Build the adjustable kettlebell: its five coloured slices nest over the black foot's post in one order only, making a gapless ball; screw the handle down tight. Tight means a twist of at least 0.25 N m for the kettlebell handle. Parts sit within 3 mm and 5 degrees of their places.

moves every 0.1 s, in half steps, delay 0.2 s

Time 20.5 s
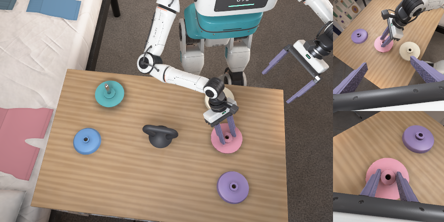C569 R565802337532583454417500444046e484768407 L602749371451582470447500585128e678747423

R500500500500500500490
hold
hold
hold
hold
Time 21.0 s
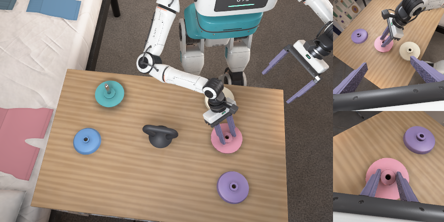C569 R565802337532583454418500443046e483768408 L602749371451582470447500585128e678747423

hold
R502500501500492500510
R502500501500484500505
R502500501500482500500
R502500501500484500500
R500500500500490500500
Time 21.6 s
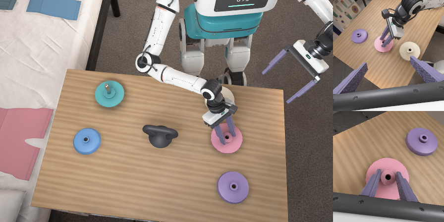C569 R565802337536583456423500437045e482768408 L602749371451582470447500585128e678747423

R498500499500496500500
hold
R500500500500500500460
R500500500500500500460
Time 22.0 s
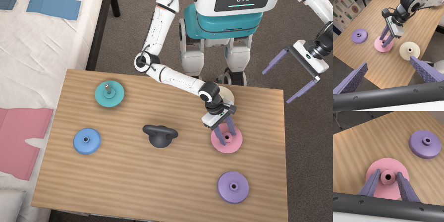C569 R565802337539582459427500432051e481767408 L602749371451582470447500585128e678747423

R500500500500500500490
R500500500500500500490
R500500500500500500490
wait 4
R500492500
R499482502
R491466503500504500500e501494496
R481446506498508499500
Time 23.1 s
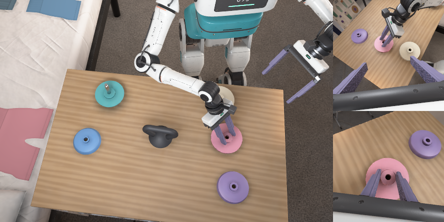C569 R565802337538583459427500432045e481767408 L602750371451582470447500585128e678747423

R463430511496514499500
R442420521497518498500
R426420527497522498500
R415424531498524499500
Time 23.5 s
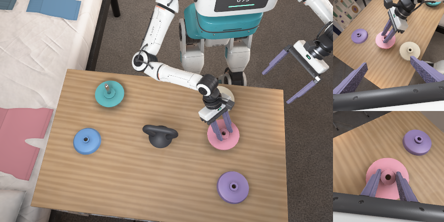C569 R559793340534583457422500438044e479765407 L602750371451582470447500585128e678747423

R411432534498526499500
R407434533498528499500
R406438535498526499500
R403440535497526501500
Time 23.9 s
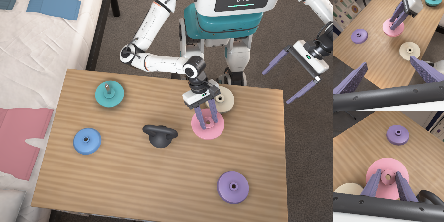C569 R541779346526583451412500453045e467760411 L602750371451582470447500585128e678747423

R400444536497528501500
R401450538498528499500
R397476541502528501466
R419490529503522502500
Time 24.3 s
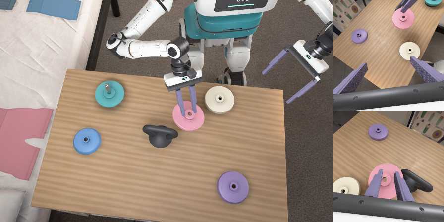C569 R520767354516582445404501472034e455753420 L602749371451582470447500585128e678747423

R461498514
hold
hold
hold
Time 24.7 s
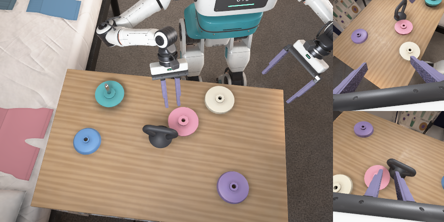C569 R507764359509583444401500484034e445747430 L602750371451582470447500585128e678747423

R500500500
R500500500500500500540
R507514500500500500540
R514532500500502500540
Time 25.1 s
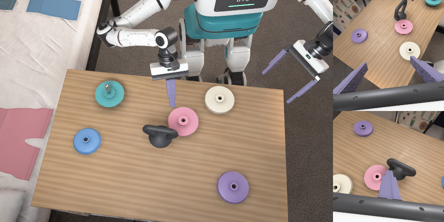C569 R507764359509583445401500484000e445747429 L602750371451582470447500585128e678747423

R524556500502504501540
R533576498502504501540
R536586498503504499540
R536586498501504498527
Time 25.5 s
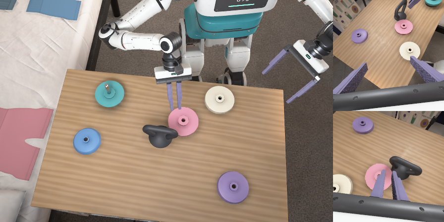C569 R511773359508583445401500486029e447750429 L602749371451582470447500585128e678747423

R529568500500504500500
R522546500
R512524501
hold
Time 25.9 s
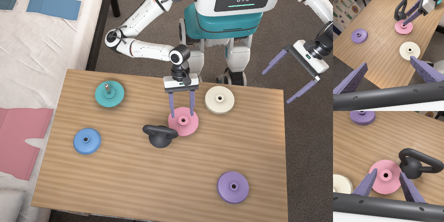C569 R518790359506584446401500489067e451759429 L602750371451582470447500585128e678747423

hold
hold
R501510496
R501522491500498500500
R502534489500496500500
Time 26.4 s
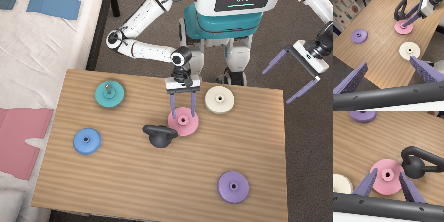C569 R519792359506584446401500489067e452761429 L602749371451582470447500585128e678747423

R501540488
R501536491500498500500
R502524494
R501512498
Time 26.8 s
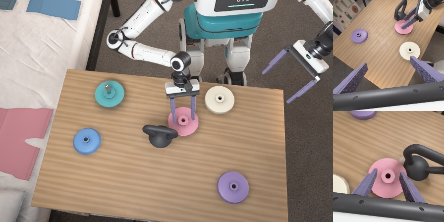C569 R519798357507584446401500487067e452763430 L602749371451582470447500585128e678747423

hold
hold
R500500500500500500475
hold
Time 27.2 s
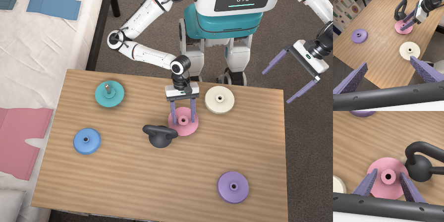C569 R519802356507584446401500486067e452764431 L602749371451582470447500585128e678747423

hold
hold
hold
hold
hold
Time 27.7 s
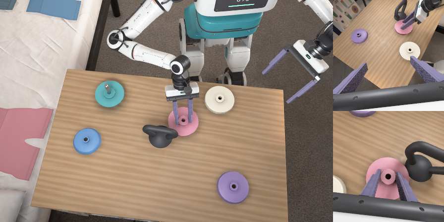C569 R519802356508584446401500486046e452763431 L602749371451582470447500585128e678747423

hold
R501500498500494500500
R501500498500486500500
R501500498500484500500
R500500500500486500500
R500500500500492500500
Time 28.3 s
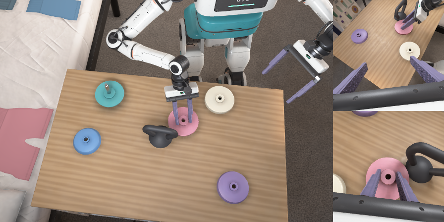C569 R519802356510584446402500481045e451762432 L602749371451582470447500585128e678747423

hold
hold
R500500500500500500490
R500500500500500500490
R500500500500500500490
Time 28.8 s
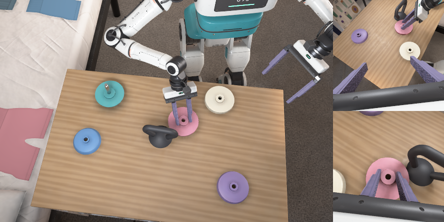C569 R519802356514584447403500475045e450761433 L602749371451582470447500585128e678747423

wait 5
R502494504
R505486506
R505472511
R503454514498502499500
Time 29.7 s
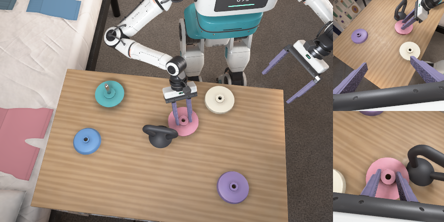C569 R519802356514584447403500475045e450761433 L602750371451582470447500585128e678747423

R491434516497506498500
R481416521497510501500
R462408520497514501500
R443408516496518499500
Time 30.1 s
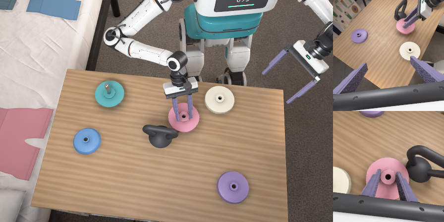C569 R519795359513585448403501477044e449759432 L602750371451582470447500585128e678747423

R420420510496522499500
R406430503496524502500
R396442499496526502500
R394452502497526501500
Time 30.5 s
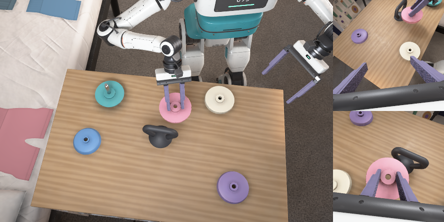C569 R507779363506585447401501490045e443749435 L601750371451582470447500585128e678747423

R400464511497524501500
R412472519498522503500e476346591
R416476527498520503500e498350591
R405478536499524502500e515368598
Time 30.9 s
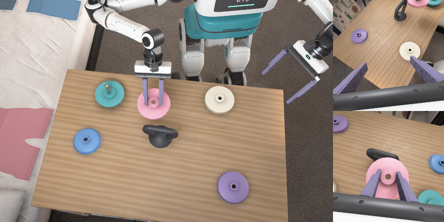C569 R485771364497584446400501508044e434729450 L601750371451582470447500585128e678747423

R393480546497526501500
R394486551499526502500
R403490552499524502500
R412492554501522503500
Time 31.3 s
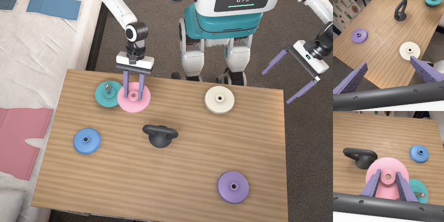C569 R465768371488584447403501524045e436701471 L601750371451582470447500585128e678747423

R423494552501520503500
R437494542499516502500
R454494531499512502500
R470492523499510502500
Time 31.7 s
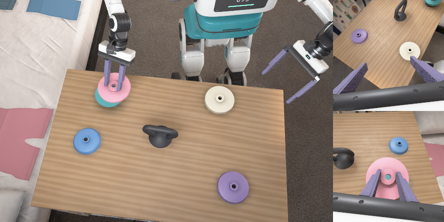C569 R445769382479584450408500540044e442692486 L601750371451582470447500585128e678747423

R483492515
R494492508
L502500501
R503490502
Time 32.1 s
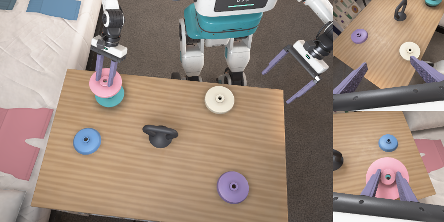C569 R438769387475584452411500546045e445690490 L601750371451582470447500585128e678747423

hold
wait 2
R503488502
hold
hold
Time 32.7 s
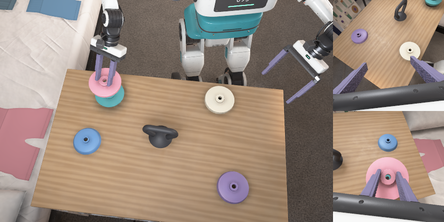C569 R437769387475584452411500546045e445690491 L601750371451582470447500585128e678747423

hold
R502494501503500499500
R502500501506500499500
R500510500506500499500
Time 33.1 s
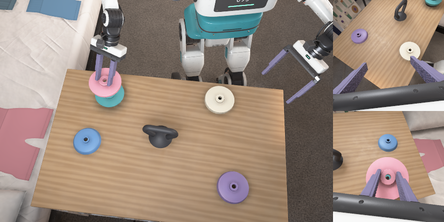C569 R438769387475584452411500546045e445690491 L601750371451582470447500585128e678747423

R500518500503500499500
R502524501
R503530502
R505542503500500500500
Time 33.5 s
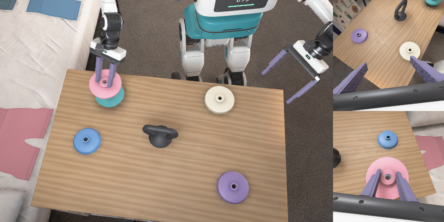C569 R437773387476586456411499546045e443691487 L601750371451582470447500585128e678747423

R503550502
R502568504504500498466
R499544502503500499500
hold
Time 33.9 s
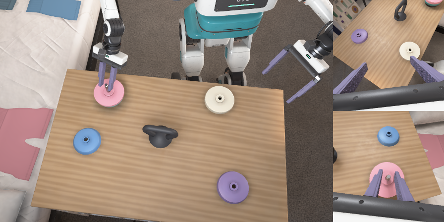C569 R438782386476586455411499546035e441693484 L602750371451582470447500585128e678747423

hold
hold
R500500500500500500540 L500500500
R500500500500500500540
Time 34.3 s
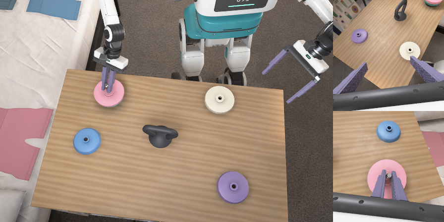C569 R437787387476586456411499546016e440695482 L602750371451582470447500585128e678747423

R500500500500500500540
R500500500502500501540
R500500500502500501540
R500500500500500500519
hold
